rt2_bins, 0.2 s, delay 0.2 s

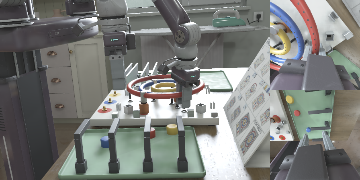R 429 -231 201, 0 0 -100, 43 -90 0, 50. L 510 44 61, -10 9 -99, 72 -68 -14, 22. Base. Camera 767 -855 383, -41 87 -28, 91 41 -7

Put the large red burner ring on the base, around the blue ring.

0 128 128 128 128 128 128 121 128 128 126 128 128 128 254 128 128 128
